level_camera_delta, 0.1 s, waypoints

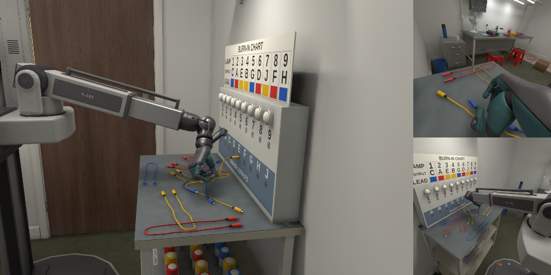R 21 408 1013, 40 87 -29, -64 3 -77, 7, tips 18 29 104, 18 67 105, 6 36 87, -9 31 78, -18 32 70. Base. Camera 469, 1 23 97, 100 -2 0

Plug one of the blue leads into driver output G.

R504523471502530506499i500500500m500500500r500499498l500500501 B500500500
